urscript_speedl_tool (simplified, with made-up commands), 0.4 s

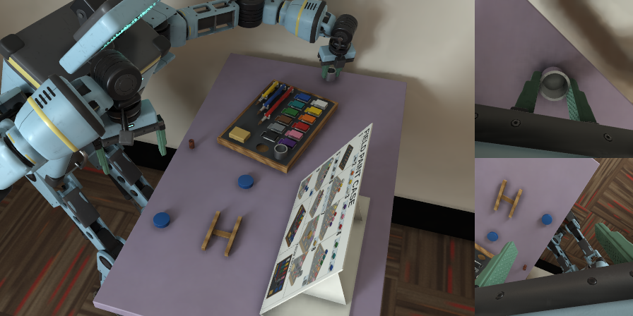R -218 735 723, 0 100 0, -90 0 -44, 110. L 313 1036 1422, -5 97 24, 98 0 21, 36. Base. Camera 1060, -1 71 70, 100 1 0

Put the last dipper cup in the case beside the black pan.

right: speedl(in_tool([0.000, 0.000, 0.000, 0.00, 0.00, 0.00]), a=5)
right: rq_move(0)
left: speedl(in_tool([0.012, -0.016, -0.116, -0.02, 0.00, 0.08]), a=5)
left: rq_move(195)
set_base([0.000, 0.000, 0.000])
